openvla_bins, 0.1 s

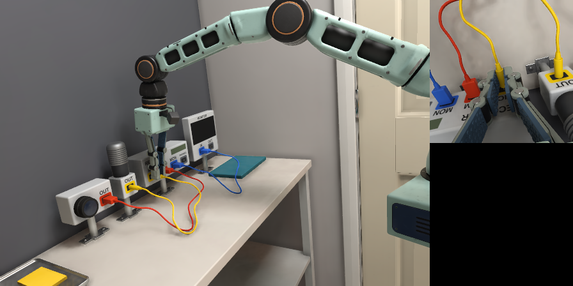R -157 79 901, 0 95 31, -52 26 -82, 10. Camera 360, -13 -97 -23

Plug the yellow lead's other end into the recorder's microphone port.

126 128 129 128 128 128 0
